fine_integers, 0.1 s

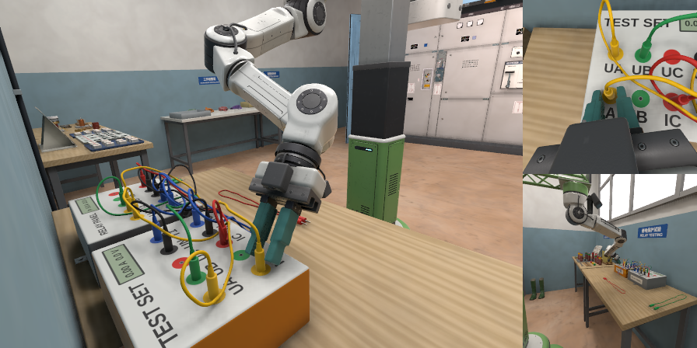R 832 464 118, 63 23 -74, 35 -94 1, 21. Base. Camera 1010 742 335, -52 -80 -31, -83 56 -6
83181,46371,11775,-27784,-5124,-10754,2150,0,0,0

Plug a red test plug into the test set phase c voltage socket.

81718,45844,14731,-27797,-5130,-10733,2150,-3,-14,0
